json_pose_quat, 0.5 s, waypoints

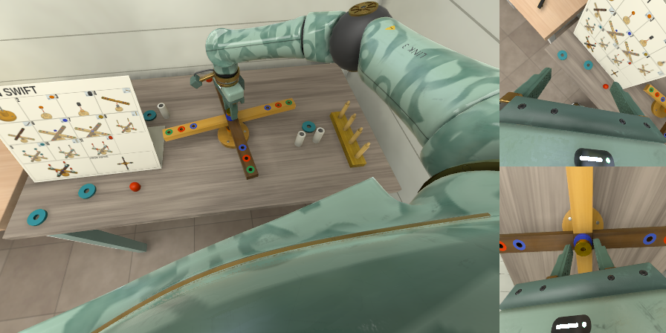R 555 -151 136, 0 0 -100, 100 9 0, 39. L 419 383 332, 47 18 -86, 35 -94 -1, 110. Base. Camera 100 -25 638, 43 -18 -89, -39 -92 0
{"right": {"position": [0.555, -0.151, 0.136], "rotation": [0.001, 0.675, 0.738, 0.002], "gripper": 0.039}, "left": {"position": [0.419, 0.383, 0.332], "rotation": [0.049, -0.950, -0.171, -0.256], "gripper": 0.110}, "base": [0.000, 0.000, 0.000]}

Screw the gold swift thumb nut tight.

{"right": {"rotation": [0.003, 0.212, 0.977, 0.002]}, "left": {"position": [0.419, 0.384, 0.333], "rotation": [0.048, -0.950, -0.172, -0.257]}}
